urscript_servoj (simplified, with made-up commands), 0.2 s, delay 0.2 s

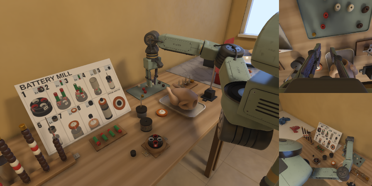R joints 64 103 -80 92 -76 100 -139, 732 -151 105, 0 1 -100, -19 -98 -1, 28. Torso joints 579. Base. Camera 153 421 510, 67 -55 -50, -65 -75 -5
servoj([1.1205, 1.7898, -1.3890, 1.6038, -1.3322, 1.7387, -2.4213])
rq_move(195)
set_torso([0.579])
set_base([0.000, 0.000, 0.0000])

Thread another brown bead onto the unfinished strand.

servoj([1.1351, 1.7342, -1.4585, 1.3826, -1.4298, 1.7048, -2.6459])
set_base([0.000, 0.000, -0.0001])
